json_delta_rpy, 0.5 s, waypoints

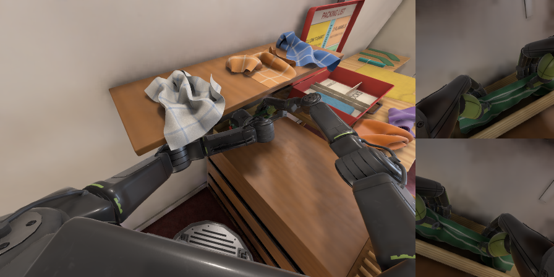R 684 -125 750, 2 43 -90, 69 65 33, 0, tips 16 37 125, 21 55 126, 4 49 126, -13 48 122, -28 54 110. L 601 -44 750, 44 -3 -90, -69 -65 -32, 0, tips 17 -41 123, 20 -56 125, 5 -50 125, -12 -47 121, -29 -53 110. Base. Head 12 50. Camera 99 14 1214, 63 13 -77, 21 -98 0

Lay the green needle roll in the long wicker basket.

{"right": {"position": {"x": -3.5, "y": -6.1, "z": -7.4}, "rotation": {"roll": -1.7, "pitch": 1.8, "yaw": -0.3}, "thumb": {"thumb_x": 1.0, "thumb_y": 23.3, "thumb_z": -8.9}, "index": {"index_x": -0.5, "index_y": -9.0, "index_z": -3.1}, "middle": {"middle_x": 0.5, "middle_y": -7.1, "middle_z": -3.0}, "ring": {"ring_x": 0.8, "ring_y": -1.8, "ring_z": -1.2}, "little": {"little_x": 0.5, "little_y": -2.8, "little_z": -1.3}}, "left": {"position": {"x": -5.1, "y": -3.6, "z": -6.5}, "rotation": {"roll": -1.4, "pitch": 1.9, "yaw": 0.4}, "thumb": {"thumb_x": 0.8, "thumb_y": -22.7, "thumb_z": -10.2}, "index": {"index_x": 0.2, "index_y": 10.4, "index_z": -4.2}, "middle": {"middle_x": -0.2, "middle_y": 5.2, "middle_z": -2.8}, "ring": {"ring_x": 0.2, "ring_y": 0.8, "ring_z": -0.4}, "little": {"little_x": 1.5, "little_y": 2.6, "little_z": -0.6}}, "base": {"forward": -0.3, "left": -0.3, "turn_left": 0.0}, "head": {"pan": -0.1, "tilt": 0.0}}
